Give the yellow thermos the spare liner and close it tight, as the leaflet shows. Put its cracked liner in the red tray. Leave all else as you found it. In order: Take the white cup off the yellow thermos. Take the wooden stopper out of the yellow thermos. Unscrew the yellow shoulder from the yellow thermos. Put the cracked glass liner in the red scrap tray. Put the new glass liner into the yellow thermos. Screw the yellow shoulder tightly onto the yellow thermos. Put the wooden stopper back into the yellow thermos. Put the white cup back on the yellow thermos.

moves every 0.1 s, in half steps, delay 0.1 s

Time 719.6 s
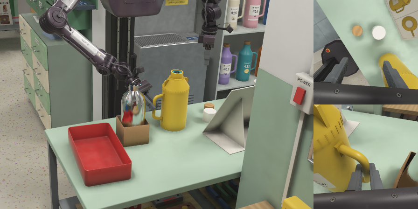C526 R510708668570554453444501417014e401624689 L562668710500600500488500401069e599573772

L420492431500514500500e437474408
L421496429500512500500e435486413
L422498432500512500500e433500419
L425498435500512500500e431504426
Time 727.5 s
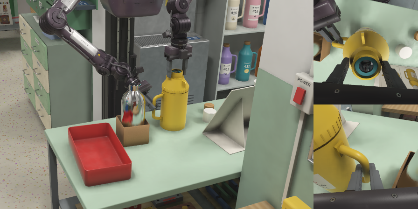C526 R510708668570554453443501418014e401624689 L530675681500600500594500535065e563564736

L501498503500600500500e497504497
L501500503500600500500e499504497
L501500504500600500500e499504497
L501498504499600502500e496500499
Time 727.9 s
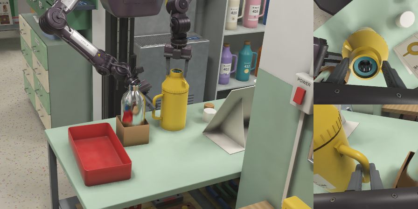C526 R510708668570554453443501418014e401624689 L530675681500600501592500461065e563564736

L501498503499602502500e496500499
L501498503500600500500e499506497
L501498503500598500500e497504497
L501498503500586500500e499502497
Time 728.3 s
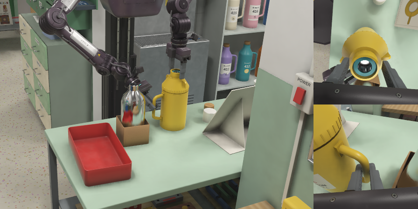C526 R510708668570554453443501418014e401624689 L530675681500600500539500408065e563564736

L501498504498568499500e499504497
L501500504500538500500
L501500503500512500500
L501498503
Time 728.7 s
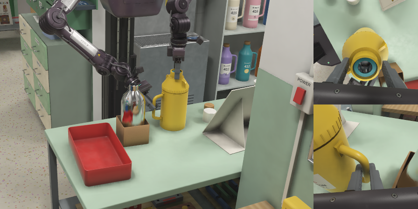C526 R510708668570554453443501418014e401624689 L530675681500600500499500400065e563564736

hold
hold
L501498504
L498498506500500500471
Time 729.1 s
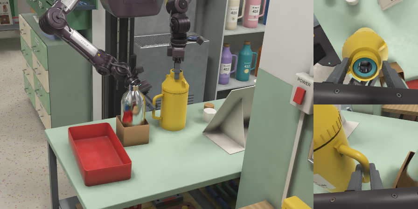C526 R510708668570554453443501418014e401624689 L530675681500600500499500400065e563564736

hold
hold
hold
hold
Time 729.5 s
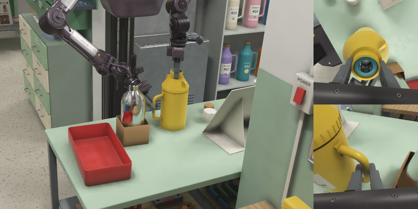C526 R510708668570554453443501418014e401624689 L530675681500600500499500400050e563564736

hold
L501498503500496500500
L501498503500472500500
L501498503499444502500
L501498503500422500500
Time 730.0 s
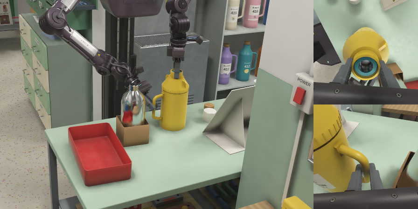C526 R510708668570554453444501417014e401624689 L530675681500600500513500401050e565566736

L501498504500408500500
L501498504498400499500
L501498504500398500500
L501498503500400500500
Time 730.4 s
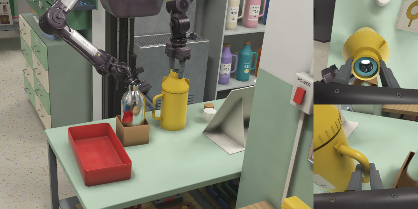C526 R510708668570554453444501417014e401624689 L530675681500600500574500433050e568572736

L501498504500400500500
L501498504498400499500
L499498504498400499500e503524497
L499498504500400500500e499510497
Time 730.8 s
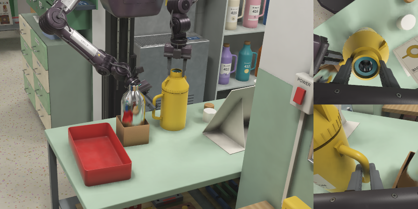C526 R510708668570554453444501417014e401624689 L530674681500600500600500503050e571578737

L499498504500400500500e495504496
L499498504500398500500e495502496
L499498504500398500500e495502496
L499498504500400500500e493500495
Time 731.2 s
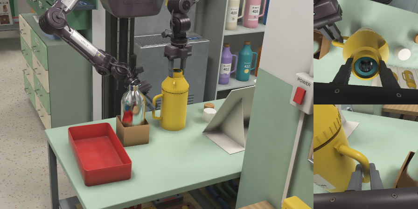C526 R510708668570554453444501417014e401624689 L530674681500600500570500572050e572578737

L499498504500400500500e495504496
L499498504500400500500e495502496
L499498502500400500500e495502496
L497498501500398500500e493500495
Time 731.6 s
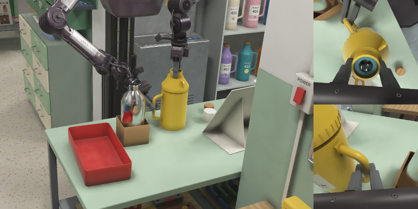C526 R510708668570554453444501417014e401624689 L530674681500600500501500600050e572578737

L497498501500398500500e495504496
L497498501500400500500e493502495
L499498502500400500500e493502495
L499498502500400500500e493500495
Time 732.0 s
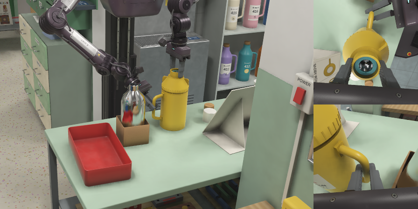C526 R510708668570554453443501418014e401624689 L530674681500600500431500573050e572578737

L499498502500402500500e495502496
L499498502500414500500
L499498502500432500500e496494499
L499494502499460502500
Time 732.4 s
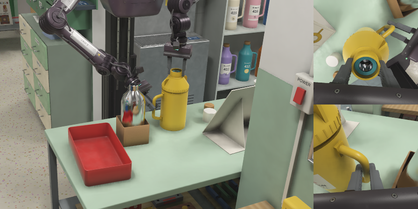C526 R510708668570554453443501418014e401624689 L530674681500600501401500513050e571578736

L499488502
hold
hold
hold
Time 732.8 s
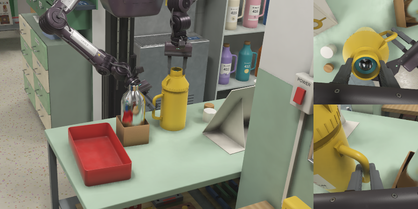C526 R510708668570554453443501418014e401624689 L530673681500600501400500501050e571577737

L499480502
L499462502e497476503
L502450505e492456506
L502444505e489454507
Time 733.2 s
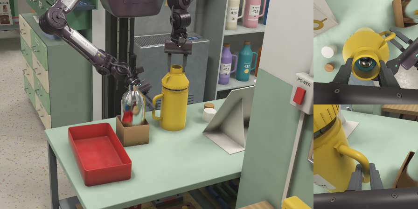C526 R510708668570554453443501418014e401624689 L529667681499600500400499502050e571571738

L502440507e495464509
L506442513e497460514
L521460535e515458529
L538480560e539470546
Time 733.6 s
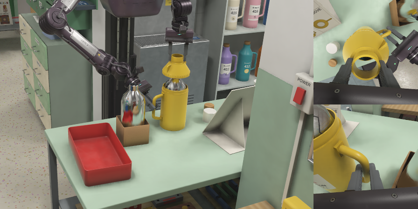C526 R510708668570554453443501418014e401624689 L530655683500600500400500502050e573562743

L552492580500500500500
L558498588
L555514590
L549530583
